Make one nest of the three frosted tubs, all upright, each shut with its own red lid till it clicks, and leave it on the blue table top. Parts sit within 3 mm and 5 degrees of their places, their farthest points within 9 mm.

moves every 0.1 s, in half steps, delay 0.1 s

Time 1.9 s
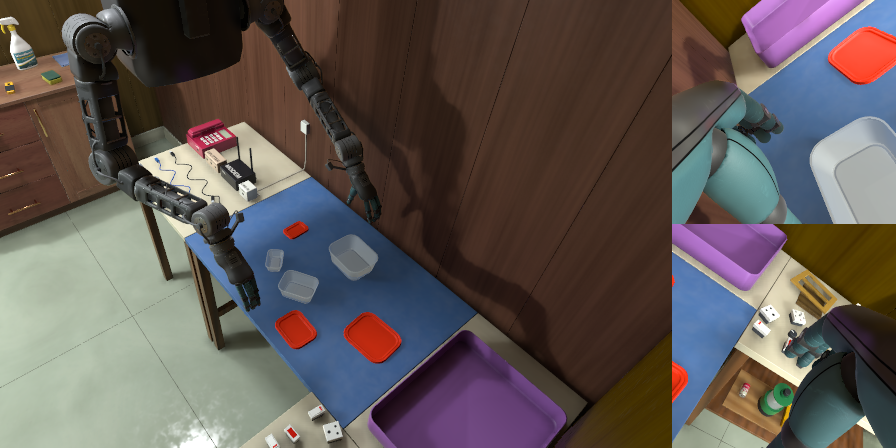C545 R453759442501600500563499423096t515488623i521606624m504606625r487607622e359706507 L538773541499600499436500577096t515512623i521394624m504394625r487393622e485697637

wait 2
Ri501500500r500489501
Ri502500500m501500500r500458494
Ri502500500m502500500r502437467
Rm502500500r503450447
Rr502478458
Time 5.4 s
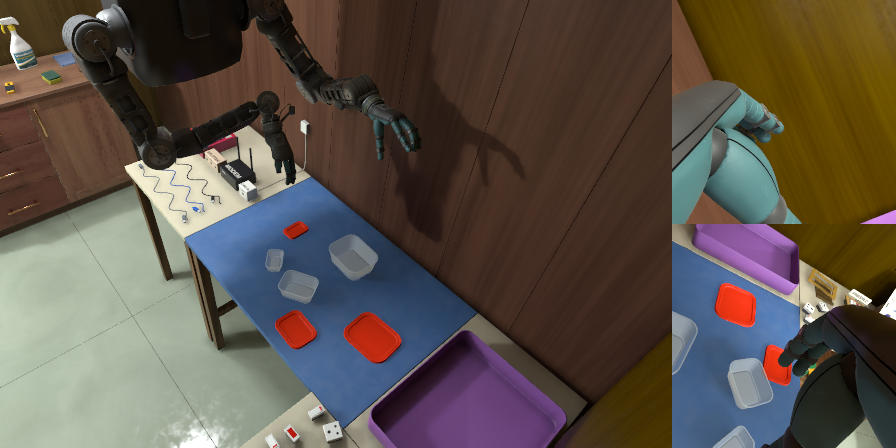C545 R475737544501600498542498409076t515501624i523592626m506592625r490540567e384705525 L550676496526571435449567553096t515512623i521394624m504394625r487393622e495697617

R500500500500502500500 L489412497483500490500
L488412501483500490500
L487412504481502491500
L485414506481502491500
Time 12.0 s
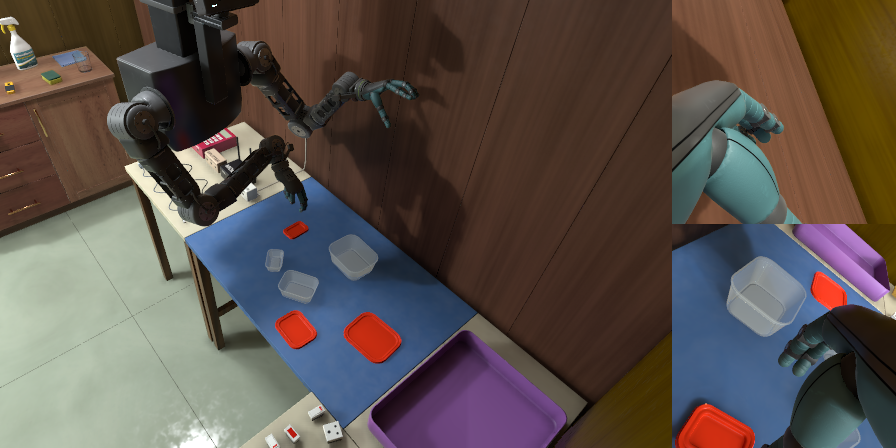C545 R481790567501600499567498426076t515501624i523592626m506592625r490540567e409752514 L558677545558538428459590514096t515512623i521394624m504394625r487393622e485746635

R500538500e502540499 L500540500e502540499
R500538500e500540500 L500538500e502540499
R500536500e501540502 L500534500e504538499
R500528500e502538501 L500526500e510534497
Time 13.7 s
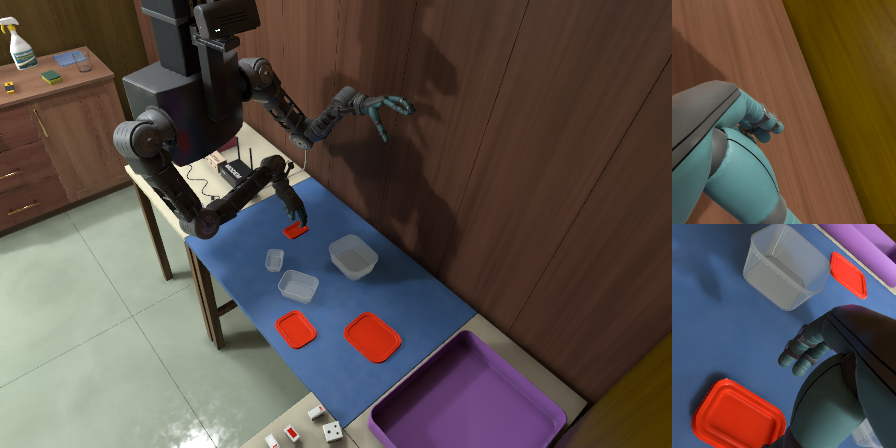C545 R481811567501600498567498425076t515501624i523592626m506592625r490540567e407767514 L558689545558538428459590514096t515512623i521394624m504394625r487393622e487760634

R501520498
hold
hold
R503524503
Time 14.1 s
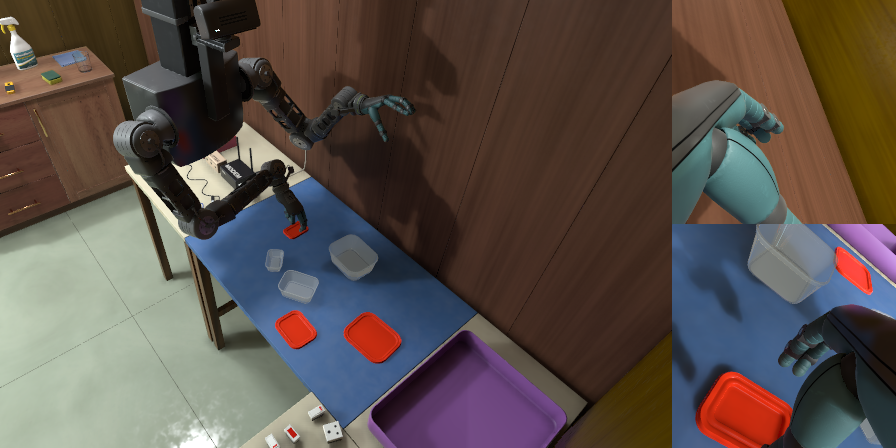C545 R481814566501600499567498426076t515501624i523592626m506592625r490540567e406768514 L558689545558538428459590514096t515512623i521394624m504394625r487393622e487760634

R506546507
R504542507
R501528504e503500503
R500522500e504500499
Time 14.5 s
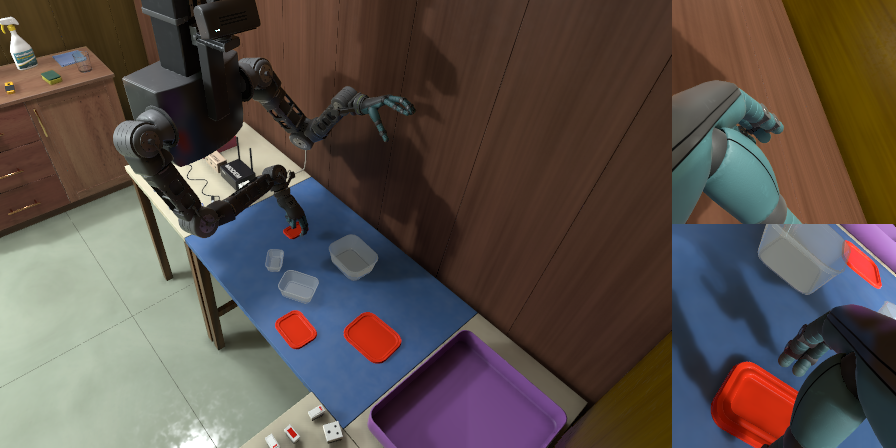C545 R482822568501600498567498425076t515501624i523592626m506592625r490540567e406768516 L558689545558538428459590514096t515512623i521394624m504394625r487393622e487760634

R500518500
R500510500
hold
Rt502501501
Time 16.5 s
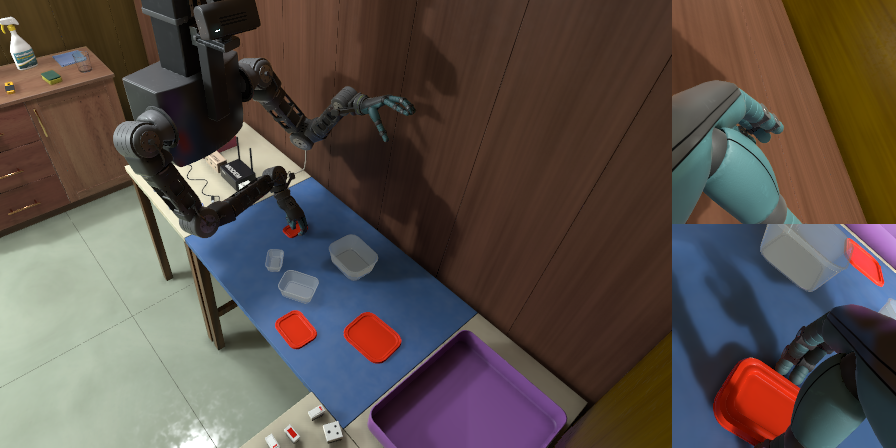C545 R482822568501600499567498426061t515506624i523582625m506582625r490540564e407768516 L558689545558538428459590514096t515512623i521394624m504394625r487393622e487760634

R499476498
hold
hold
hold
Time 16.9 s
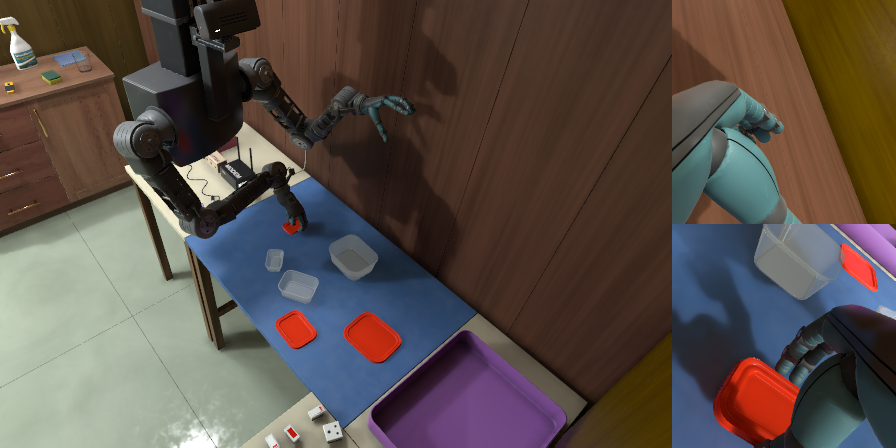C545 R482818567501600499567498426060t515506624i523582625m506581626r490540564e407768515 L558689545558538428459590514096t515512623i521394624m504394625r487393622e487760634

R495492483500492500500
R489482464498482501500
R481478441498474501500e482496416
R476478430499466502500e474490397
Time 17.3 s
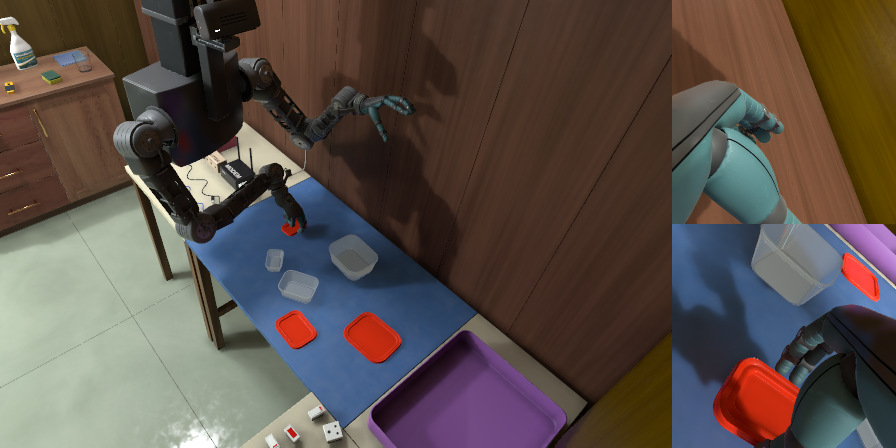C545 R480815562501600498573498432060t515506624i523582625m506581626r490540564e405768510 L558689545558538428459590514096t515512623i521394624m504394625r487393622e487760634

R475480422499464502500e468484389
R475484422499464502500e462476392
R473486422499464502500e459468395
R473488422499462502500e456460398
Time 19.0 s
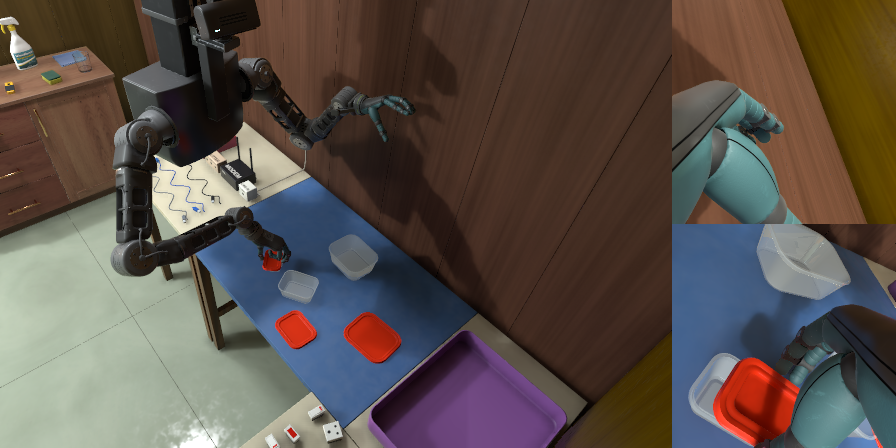C545 R465812518501600496600499498060t515506624i523582625m506581626r490540564e379744455 L558689545558538428459590514096t515512623i521394624m504394625r487393622e487760634

R504510528497498505500
R505512530499498504500
R503512518499500504500
R500510508
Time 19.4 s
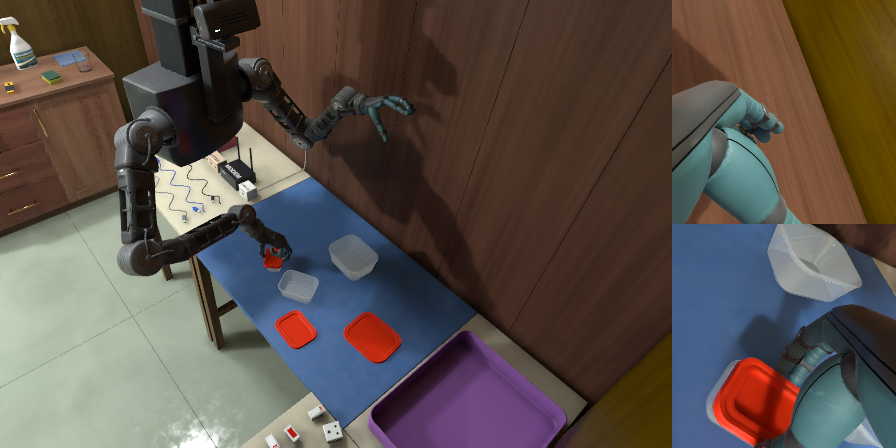C545 R466814522498600495600502499060t515506624i523582625m506581626r490540564e383747457 L558689545558538428459590514096t515512623i521394624m504394625r487393622e487760634

R501510502
R500508500
R500504500
Rt500501500m500499500
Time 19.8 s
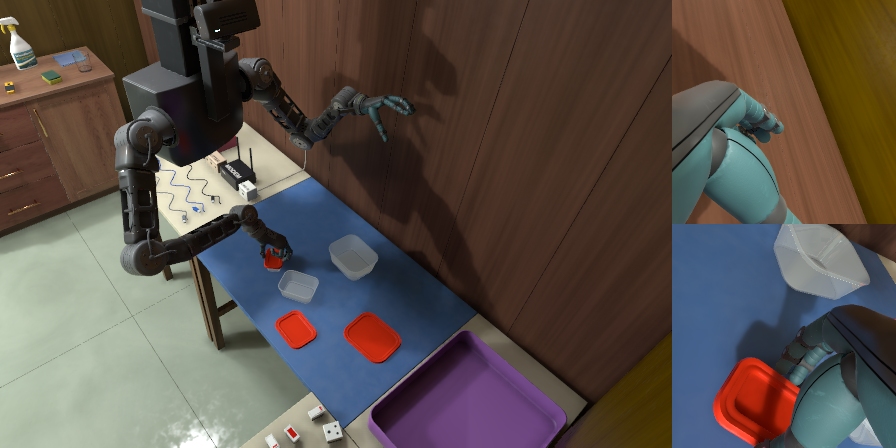C545 R466816523497600494600503498060t515506624i523582625m506581626r490540564e384748458 L558689545558538428459590514096t515512623i521394624m504394625r487393622e487760634

R500498500t500499500i500501500m500501500
R500496500t500496500i500504500m500504500
R500492500t500495500i500505500m500505500
R502482499t500497500i500506500m500507500
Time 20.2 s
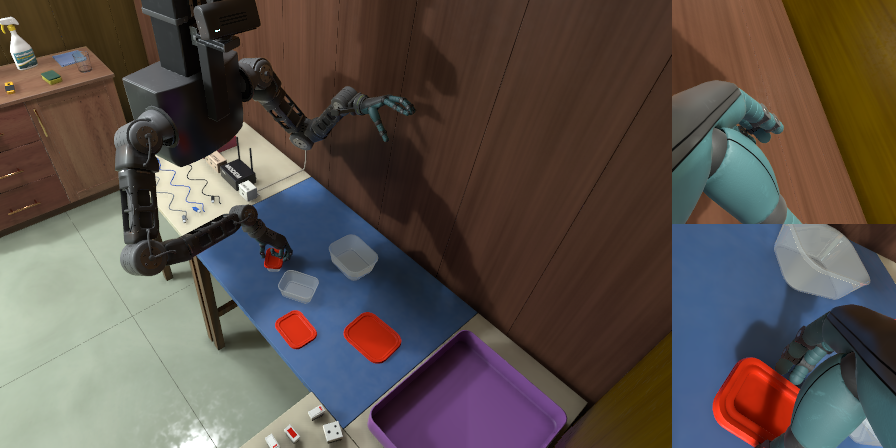C545 R466816523497600494600503498063t515505624i523583625m506582626r490540564e384748458 L558689545558538428459590514096t515512623i521394624m504394625r487393622e487760634

R502472499t500508500i500495500m500495500r500500502
R498476499503502497500t501513500i500489500m500492500
R496484499507502494500t500513500m500489500r500500502
R496494499507502494500t500505500i500495500m500494500
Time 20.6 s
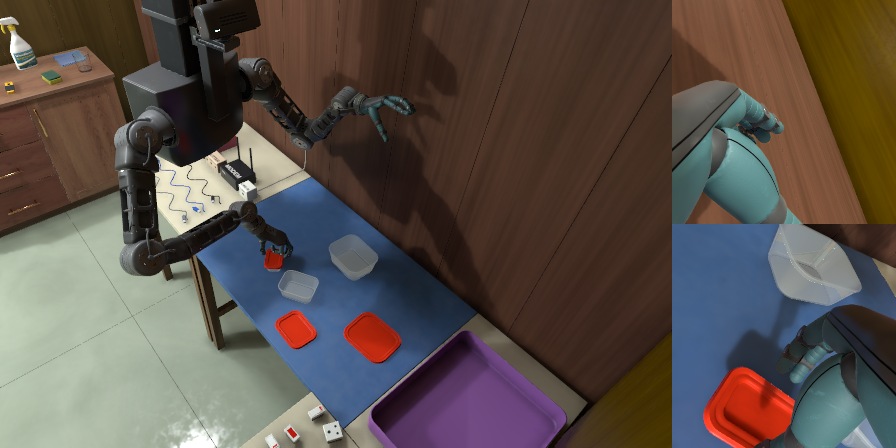C545 R466811523498600495600502498057t515509624i524581625m506582626r490540565e383747457 L558689545558538428459590514096t515512623i521394624m504394625r487393622e487760634

R498498501507502496500t500503500i500498500
Rt500499500i501500500
Rt500501500i500499500m500499499r500500499
Rt500503500m500500499r500500501
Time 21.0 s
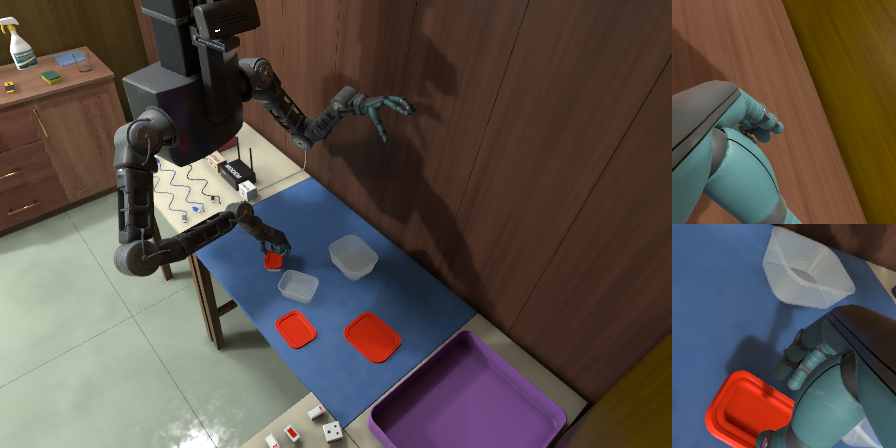C545 R466810523501600500600499497046t515515624i524576625m506576626r490540566e380747456 L558689545558538428459590514096t515512623i521394624m504394625r487393622e487760634

Rt500502500m500499500r500500499
R499502498t500504500i500498500m500499500
R498514499t500501500i500501500m500501500r500501500e502500499
R496526499499502498500i500501500m500501500r500500501e499504504
R494528502i500501500
R492524502500500500500
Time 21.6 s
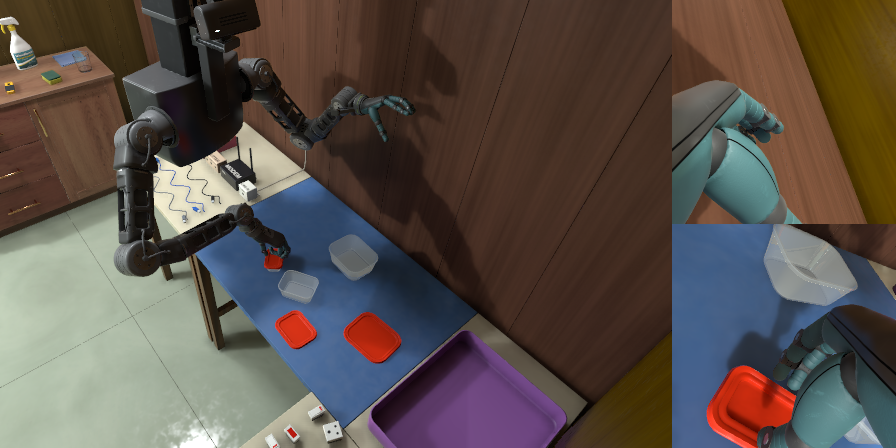C545 R466813523502600500600498496042t515518624i524576625m506575625r490541566e380747457 L558689545558538428459590514096t515512623i521394624m504394625r487393622e487760634

R492522500
R489526499
R487528500
Rm500501501
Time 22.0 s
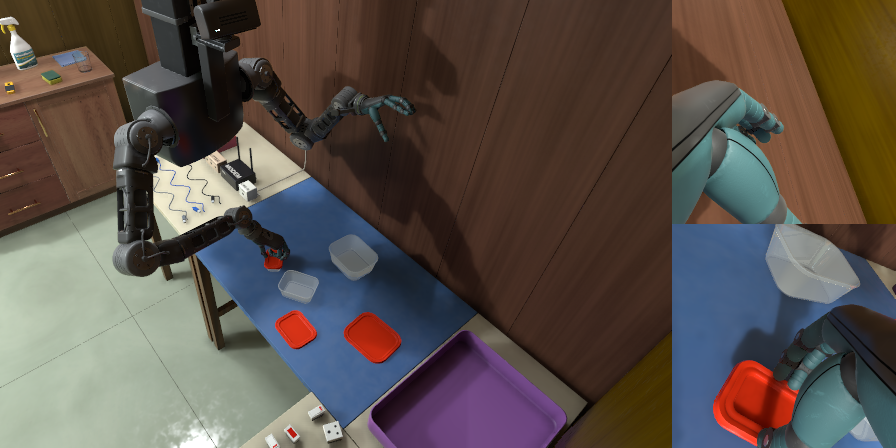C545 R465815523503600500600497496043t515517624i523575625m506575625r490540566e379748457 L558689545558538428459590514096t515512623i521394624m504394625r487393622e487760634

R491518498m500501501
R498506499
R500496500
R501486496t501494501i500507501m500508501
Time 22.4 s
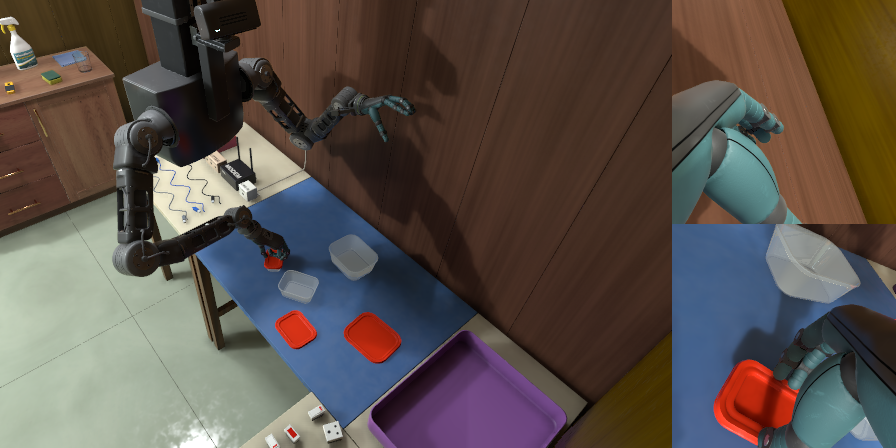C545 R465815523503600500600497496043t515518624i524576625m506576625r490540566e379748457 L558689545558538428459590514096t515512623i521394624m504394625r487393622e487760634

R502484479500500500500t500485500i500516500m500517500
R499490461499500498500i500513500m500513500
R498496463499500496500
R499498473t500497500
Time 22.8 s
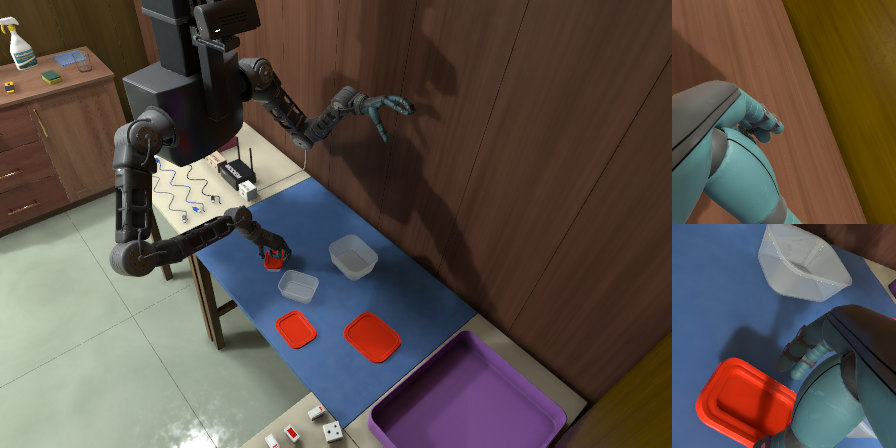C545 R465812519503600499600497496068t515506625i524589626m506590626r490540566e377745455 L558689545558538428459590514096t515512623i521394624m504394625r487393622e487760634

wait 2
R500500500
hold
R500502500
R500514500502498499500e504498499
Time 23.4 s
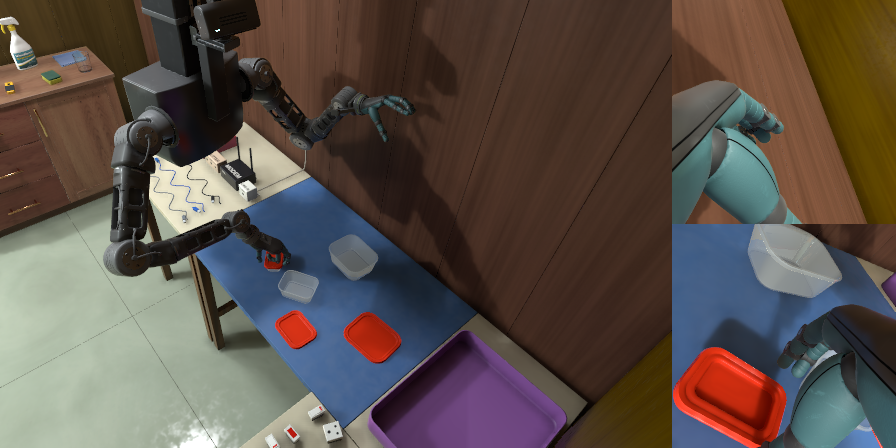C545 R465812515504600499600496496072t515503625i524590626m506591626r490540566e375743454 L558689545558538428459590514096t515512623i521394624m504394625r487393622e487760634

R500524500
R502522499500498500500
R501516502
R500510500
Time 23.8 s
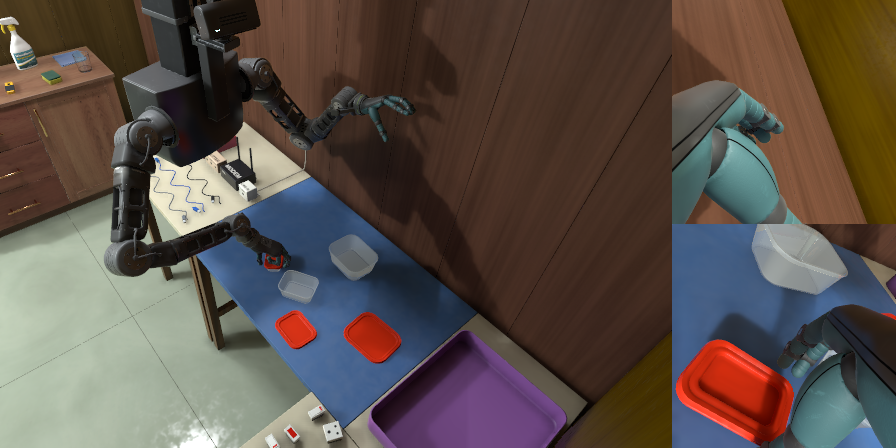C545 R465816515504600500600496497072t515503625i524590626m506591626r490540566e376744454 L558689545558538428459590514096t515512623i521394624m504394625r487393622e487760634

hold
hold
Rt500505500i500495500m500494500
Rt500501500i500501500m500499500
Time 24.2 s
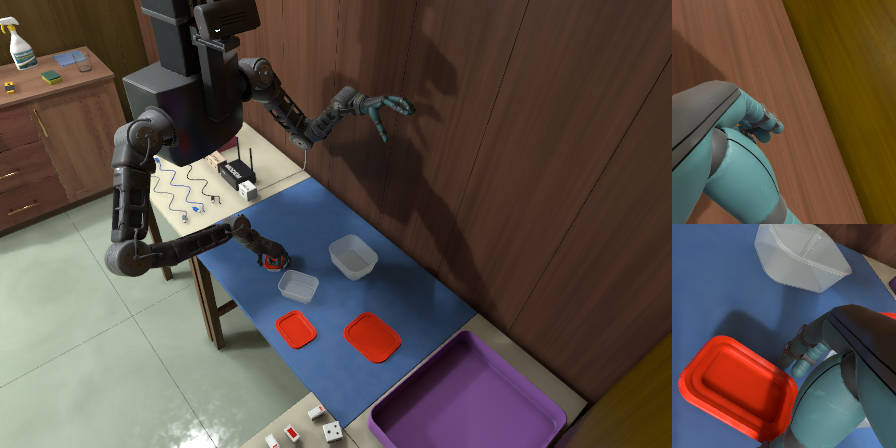C545 R465817515504600500600496498072t515503625i524590626m506590626r490540566e376744454 L558689545558538428459590514096t515512623i521394624m504394625r487393622e487760634

Rt500505500i500498500m500498499r500500499
Ri500496500m500495500r500500499
Rt500509500i500490500m500495500r500501500
Rt500504500i500496500m500495500r500500501
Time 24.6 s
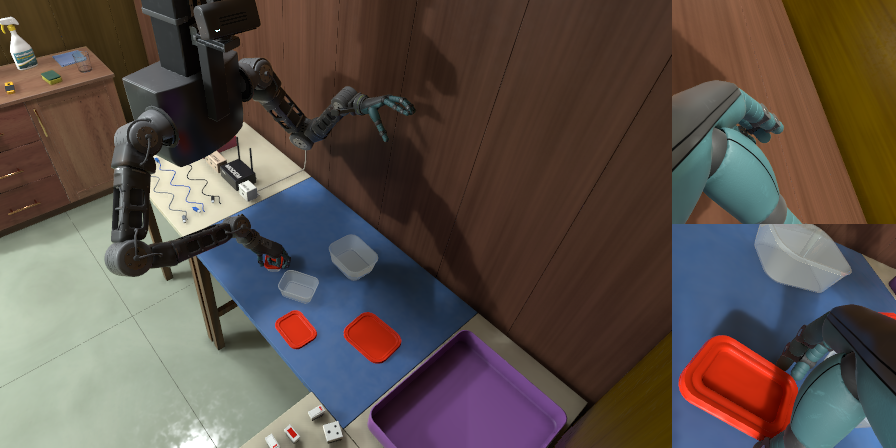C545 R465817515504600500600496498062t515508625i524586626m506585625r490540565e376744454 L558689545558538428459590514096t515512623i521394624m504394625r487393622e487760634

Rt500499500i500501500m500499500
Rt501504500i500498500m500498500r500500499
Rt501509500i499496500m500497500r500500497
Rt501510499i499495499m500496499
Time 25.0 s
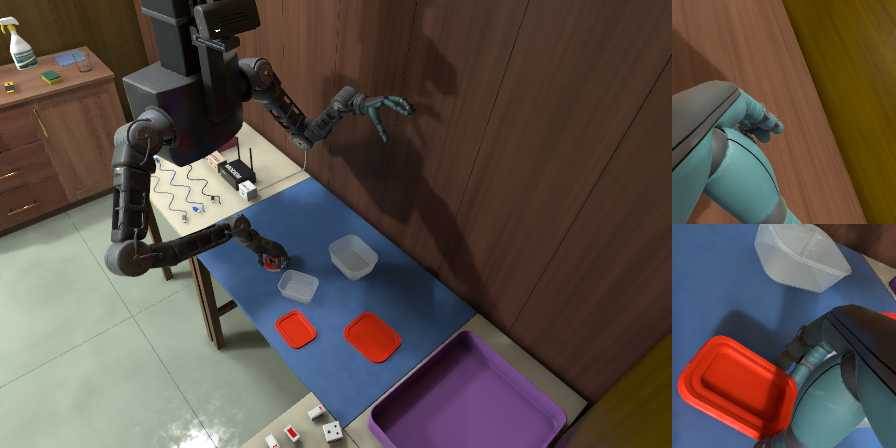C545 R465817515504600500600496498060t515509625i524585626m506582625r490540566e376744454 L558689545558538428459590514096t515512623i521394624m504394625r487393622e487760634

Rt501510499i499494499m500495499r500500497
Ri500493500m500495499r500500497
R500498500t500510499i500492500m500495499
R500492500i500493500r500500497
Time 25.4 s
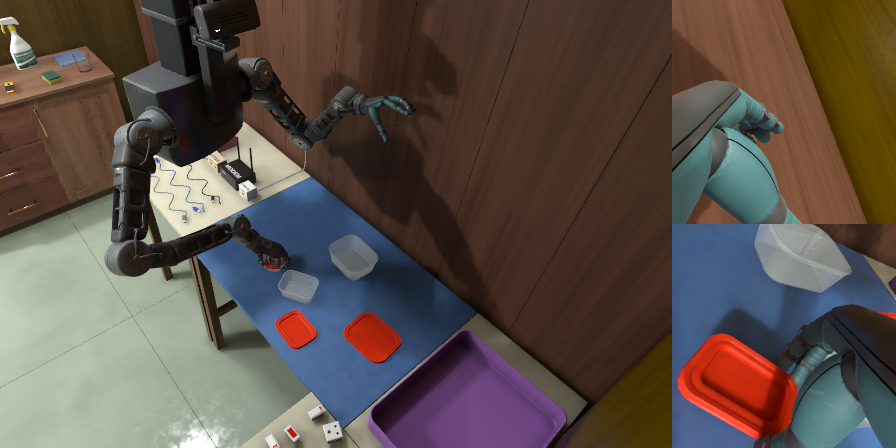C545 R465817515504600500600496498058t515510624i524585625m506581625r490540562e376744454 L558689545558538428459590514096t515512623i521394624m504394625r487393622e487760634

R500482500
R500468500r500501497
R500458500
R500472500
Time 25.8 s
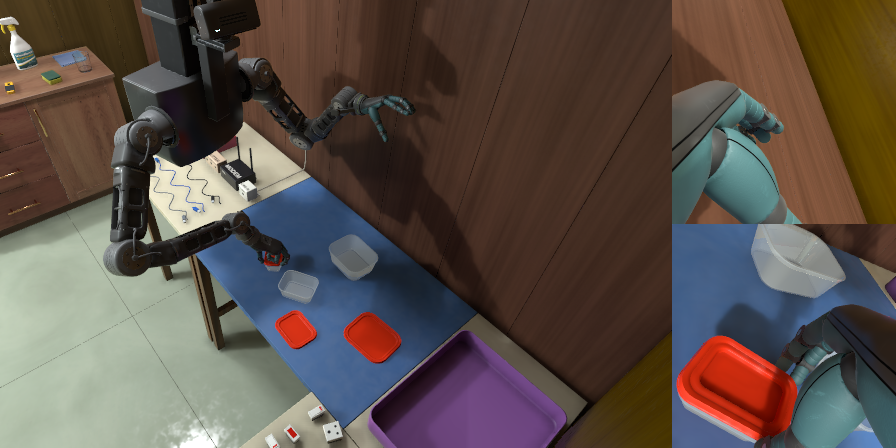C545 R465812515504600500600496498058t515510624i524584625m506581625r490541558e375743453 L558689545558538428459590514096t515512623i521394624m504394625r487393622e487760634

R500490500t501511500r500501498
hold
hold
R501494481502502499500t501509500i499494500m500497500r500501499
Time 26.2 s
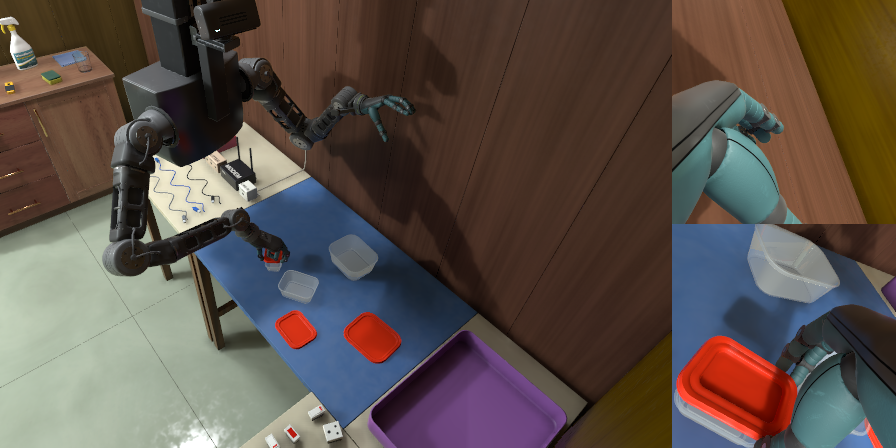C545 R465809516504600500600496498058t515510624i524584625m506581625r490542556e375742452 L558689545558538428459590514096t515512623i521394624m504394625r487393622e487760634

R501492466502504499500t501507500i499495500r500501500
R499512469502504501500t501506500i499496500m500498500r500500501
R499534484t500505500i500497500m500499500r500499502
R499528496t500504500r500499503e502502501
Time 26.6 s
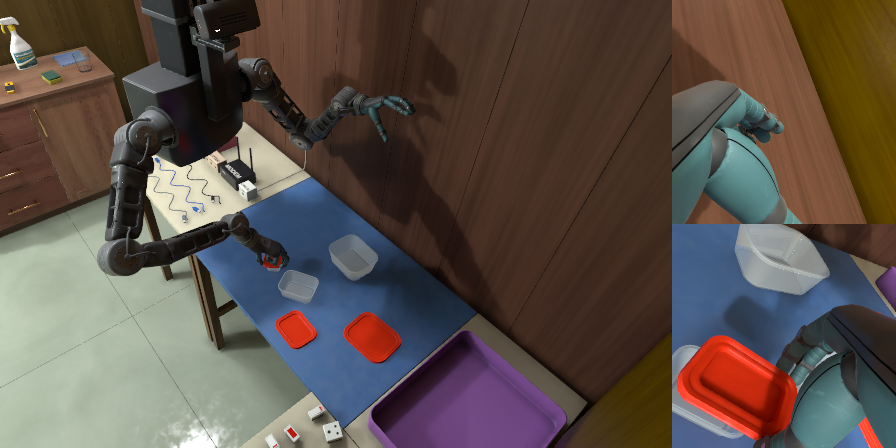C545 R465811510503600501600497495058t515509625i524584625m506581625r490543556e373739451 L558689545558538428459590514096t515512623i521394624m504394625r487393622e487760634

Rr500499503
Rt500504500m500499500r500499503
hold
R501500502t500503500i499498500r500500502
R502504514501498502500r500500502
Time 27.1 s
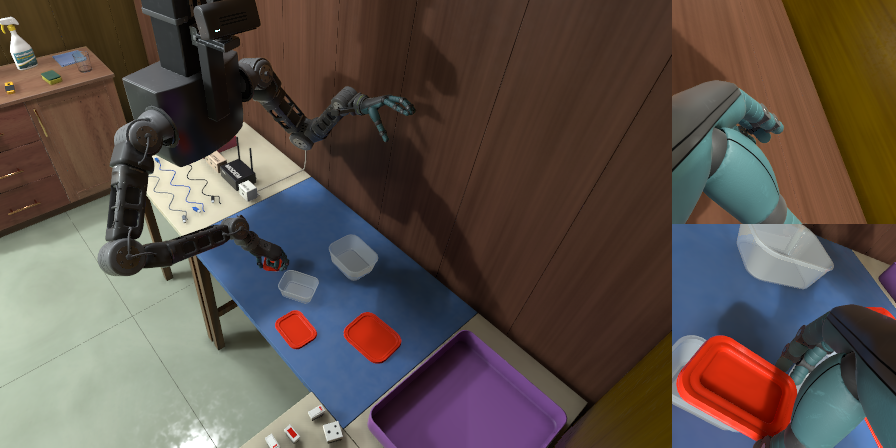C545 R465813510503600501600497495059t515509625i524584625m506581625r490541560e373740451 L558689545558538428459590514096t515512623i521394624m504394625r487393622e487760634

R503508526499496504500
R503512526i500498500
R501512518501498502500
R498512509
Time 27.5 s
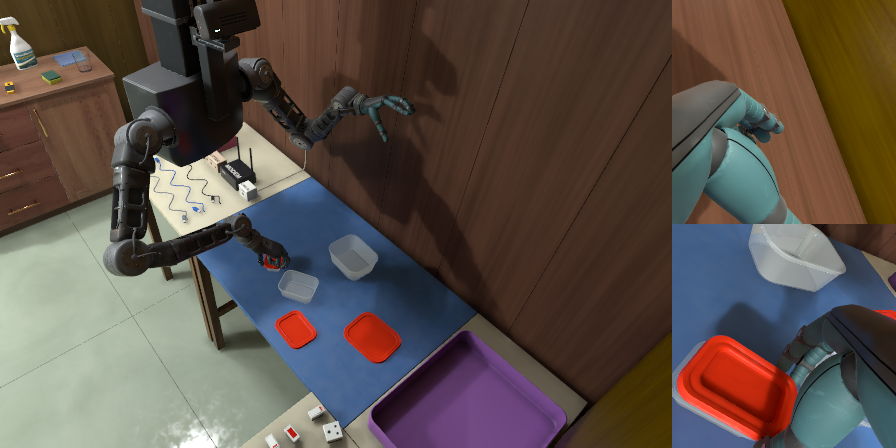C545 R465815514502600501600498497059t515508625i523585625m506581625r490541562e376742453 L558689545558538428459590514096t515512623i521394624m504394625r487393622e487760634

R499510502
R500508500
Rt500502500m500499500
R500500500t500501500i500499500m500499500
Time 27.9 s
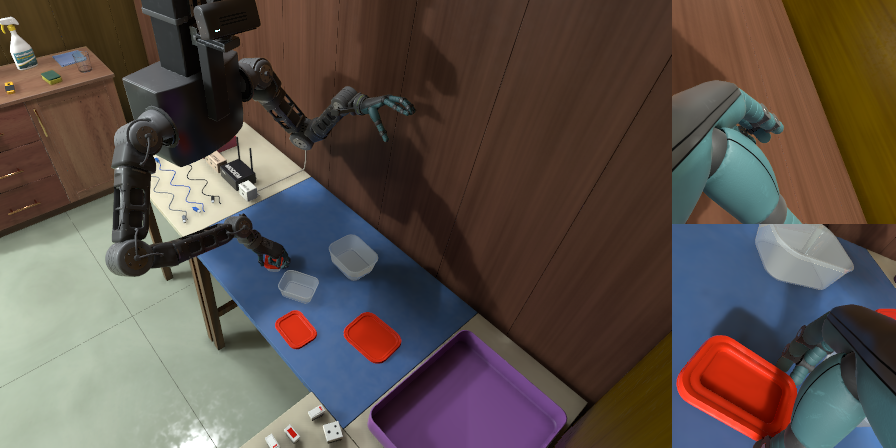C545 R465817515501600501600499497059t515508625i524585625m506581625r490541562e377743454 L558689545558538428459590514096t515512623i521394624m504394625r487393622e487760634

R500498500t500499500i500501500m500501500
R500496500t500497500i500504500m500504500
R500492500t500496500i500505500m500505500
R500482500i500503500m500506500
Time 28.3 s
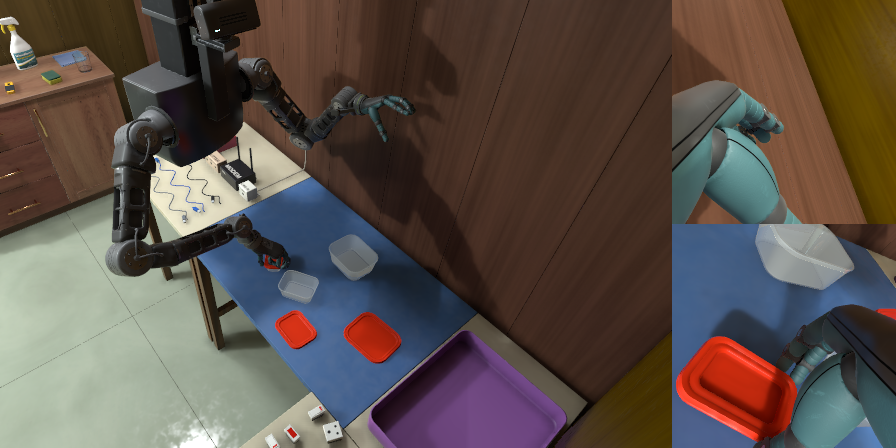C545 R465817515501600502600499497062t515507625i524586625m506582625r490541562e377743454 L558689545558538428459590514096t515512623i521394624m504394625r487393622e487760634

R501472502t500506500i500494500m500495500r500499504
R501472518t500511500i500488500
R502478535498500499500t500511500i500488500
R502486541t500503500i500495500m500495500
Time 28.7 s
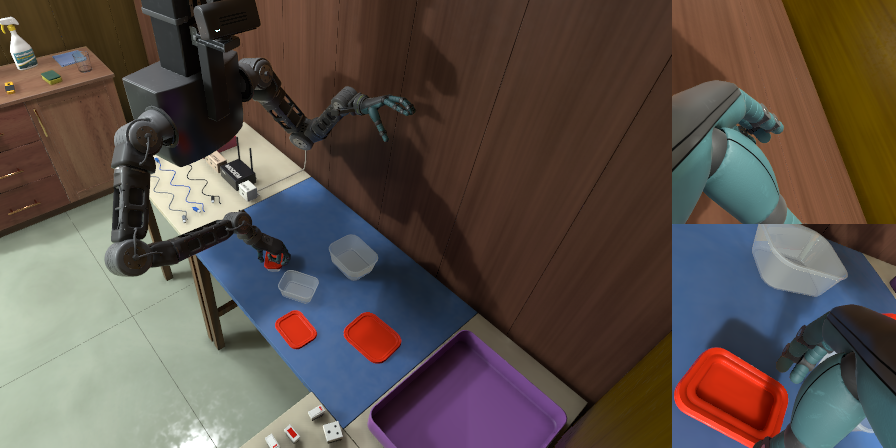C545 R465812516501600501600499497057t515510625i524583626m506581626r490540565e377743453 L558689545558538428459590514096t515512623i521394624m504394625r487393622e487760634

R501494533498500499500t500503500i500497500m500496500
R501498516t500503500
Rt500500499
R500500500t500501500i500498500m500498500r500500499
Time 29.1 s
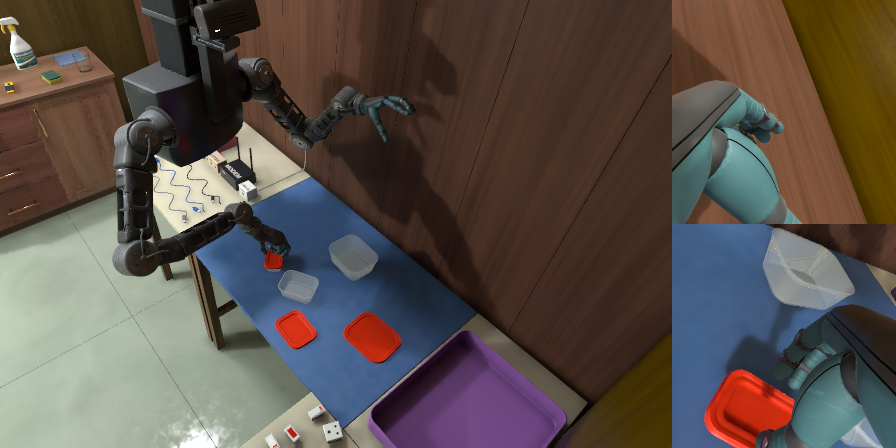C545 R465810523502600500600498497045t515516625i524576626m506576625r490540566e380746456 L558689545558538428459590514096t515512623i521394624m504394625r487393622e487760634

Rt500501500i500500499m500499500r500500499
R500502500i500501500m500500499r500501500
R500514500500498500500i500501500m500501500r500500501e504498499
R498528501e502500501
R496532499500498500500
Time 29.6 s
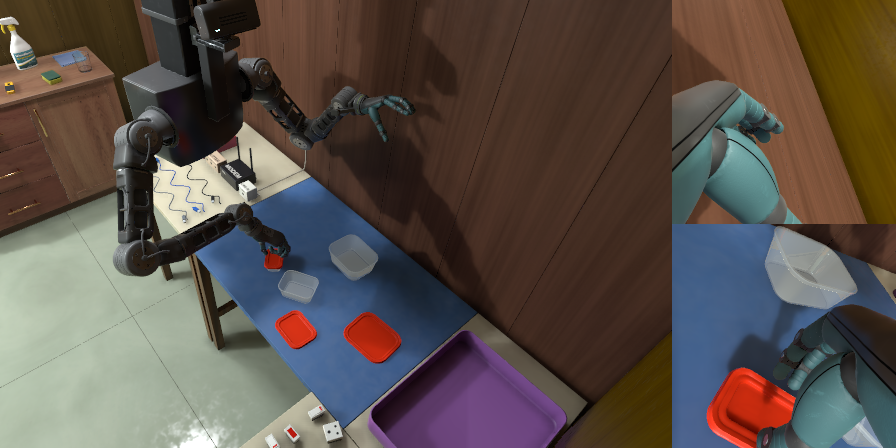C545 R466812523502600500600498498044t515517625i524576625m506576625r490540566e380746456 L558689545558538428459590514096t515512623i521394624m504394625r487393622e487760634

R492528500
R489526499
R485536498t500501500
R483538499
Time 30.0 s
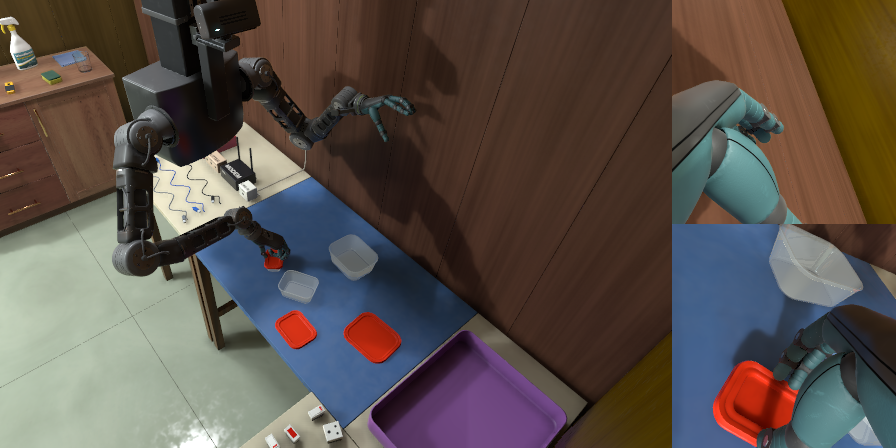C545 R465815523504600500600496499044t515517624i524575625m506575625r490540567e379747457 L558689545558538428459590514096t515512623i521394624m504394625r487393622e487760635

Rt500502500
R489524499t500503500i500499500m500499500r500500499
R496510499t501507499i500497500m500497500r500500497
R500496500t501510499i500495500m500495500
R501486496r500500498
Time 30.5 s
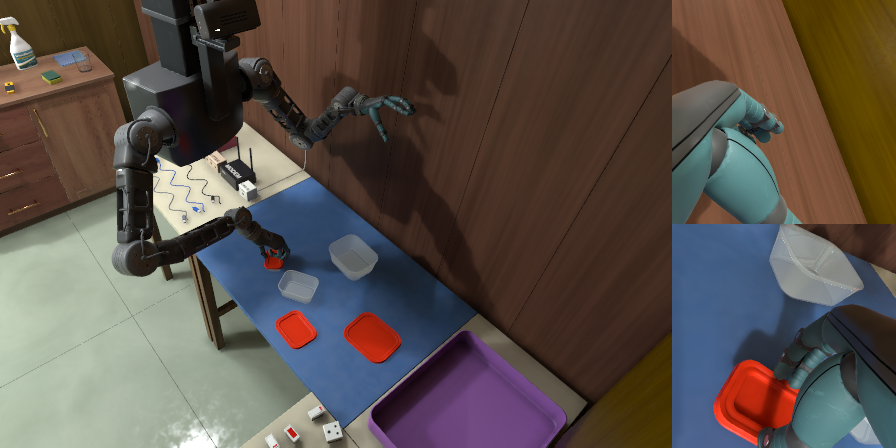C545 R465815523503600500600497499044t515518624i524576625m506576625r490540565e379747457 L558689545558538428459590514096t515512623i521394624m504394625r487393622e487760634

R504482478499500498500t500501500i500501500m500502500
R501488462501500496500t499486502i500512501m500512501r500500501
R498496463t499479501i500517500m500517500r500500502
R499500473499500498500t500482500i500514500m500514500
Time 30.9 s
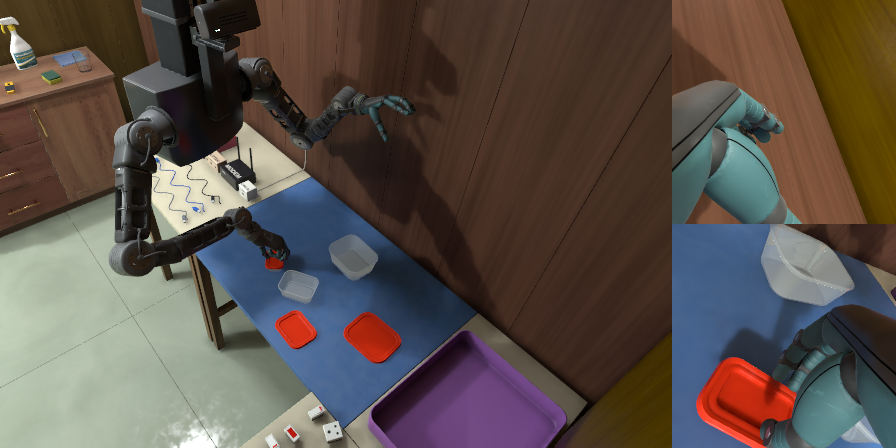C545 R465813519504600500600496499040t515521624i524577625m506576625r490540564e377744454 L558689545558538428459590514096t515512623i521394624m504394625r487393622e487760634

R500500487r500500502
Rr500500501
R500500500
hold
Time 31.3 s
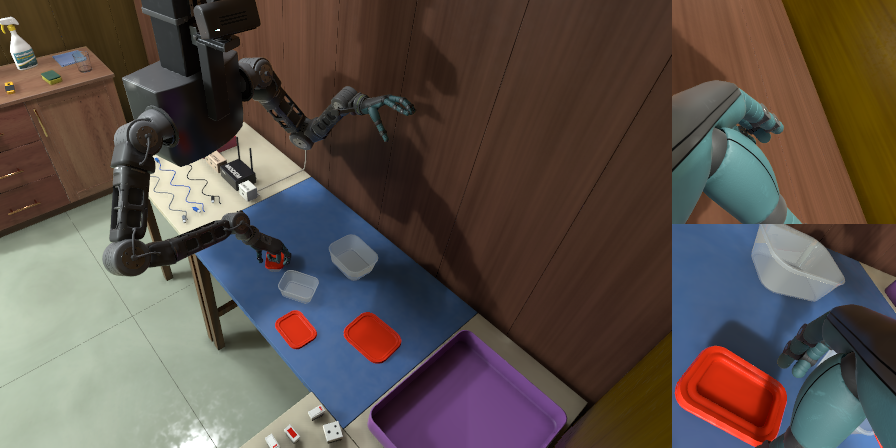C545 R465812516505600500600495499072t515504624i524590625m506590625r490540566e375742453 L558689545558538428459590514096t515512623i521394624m504394625r487393622e487760634

hold
R504502501500498500500
R506508500500496500500
R504516501e508500500
R500522500
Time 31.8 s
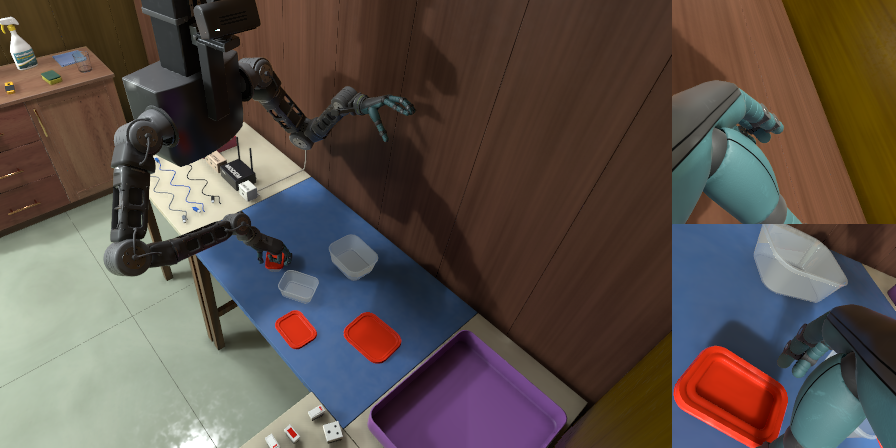C545 R466814515505600500600495501072t515503624i524590625m506590625r490540566e376743453 L558689545558538428459590514096t515512623i521394624m504394625r487393622e487760634

R498520501
R498516501
R500508500
hold
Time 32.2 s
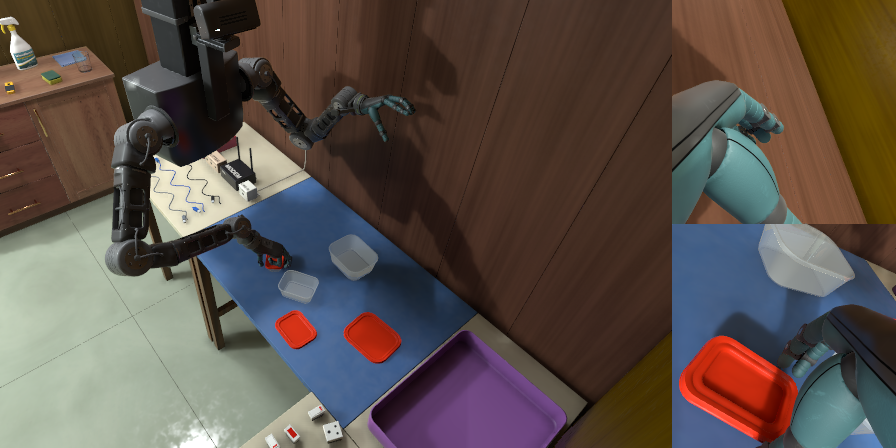C545 R466817516505600500600496501072t515503624i524590625m506590625r490540566e376743454 L558689545558538428459590514096t515512623i521394624m504394625r487393622e487760634

hold
Rt500507500i500489500m500489500
hold
Rt500506500i500495500m500495500
Rt500502500
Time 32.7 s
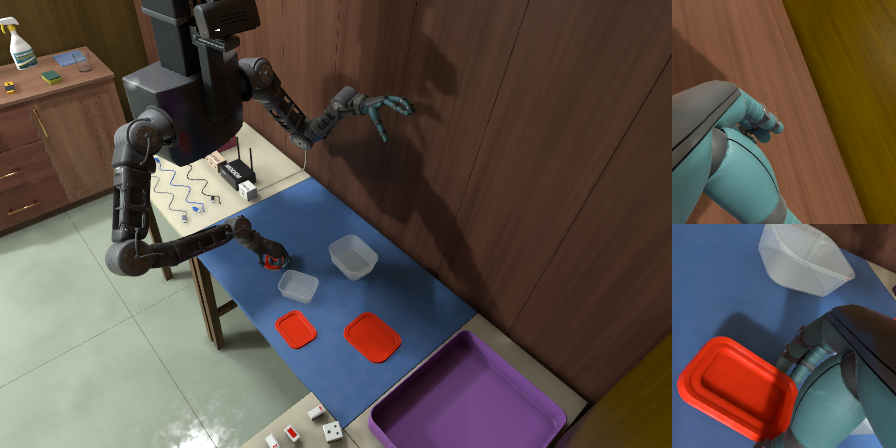C545 R466817516505600500600495501060t515507624i524583625m506581625r490540566e376744454 L558689545558538428459590514096t515512623i521394624m504394625r487393622e487760634

Rt500507500i499498500m500499500r500500499
Rt501511500i499494500m500496500r500500497
hold
Rt501511500i500492500m500495500r500500497
R500496500m500496499r500500497
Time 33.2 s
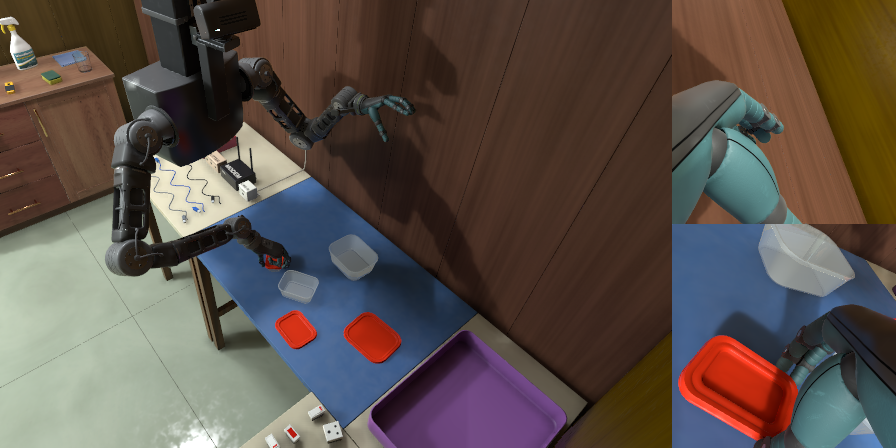C545 R466817516505600500600495501058t515509624i524584626m506581625r490540564e376743454 L558689545558538428459590514096t515512623i521394624m504394625r487393622e487760634

R500490500
R500476500r500500497
R500462500
R500464500r500501497
